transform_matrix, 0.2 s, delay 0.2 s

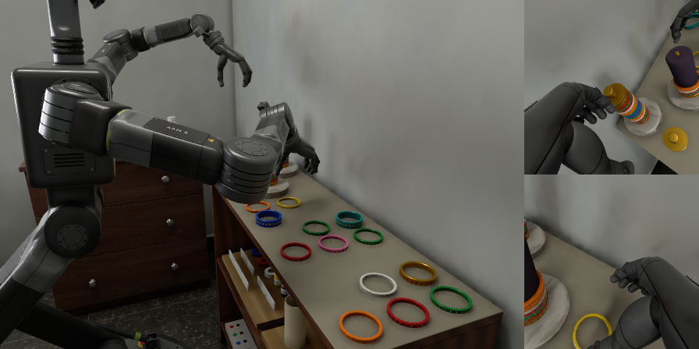R 560 -14 114, -5 37 -93, 99 15 1, 89, tips 15 -5 124, 21 98 125, 4 98 125, -13 99 121, -28 98 106. L 485 331 332, 0 0 -100, -86 51 0, 67, tips 15 -6 124, 21 -88 125, 4 -88 125, -13 -88 121, -27 -90 108. Base. Camera 119 -982 475, 32 89 -34, 94 -34 -1
right matrix: -0.140 0.989 -0.051 0.560 0.916 0.149 0.373 -0.014 0.377 0.005 -0.926 0.114; gripper: 0.089; thumb: 0.015 -0.005 0.124; index: 0.021 0.098 0.125; middle: 0.004 0.098 0.125; ring: -0.013 0.099 0.121; little: -0.028 0.098 0.106
left matrix: -0.506 -0.862 -0.002 0.485 -0.862 0.506 -0.003 0.331 0.004 0.000 -1.000 0.332; gripper: 0.067; thumb: 0.015 -0.006 0.124; index: 0.021 -0.088 0.125; middle: 0.004 -0.088 0.125; ring: -0.013 -0.088 0.121; little: -0.027 -0.090 0.108
base: 0.000 0.000 0.000

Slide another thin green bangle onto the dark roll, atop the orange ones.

right matrix: -0.167 0.985 -0.037 0.595 0.957 0.171 0.234 -0.109 0.237 0.003 -0.971 0.093; gripper: 0.088; middle: 0.004 0.099 0.125; ring: -0.013 0.099 0.122; little: -0.028 0.099 0.105
left matrix: -0.506 -0.862 -0.002 0.485 -0.862 0.506 -0.003 0.332 0.003 0.000 -1.000 0.332; index: 0.022 -0.088 0.125
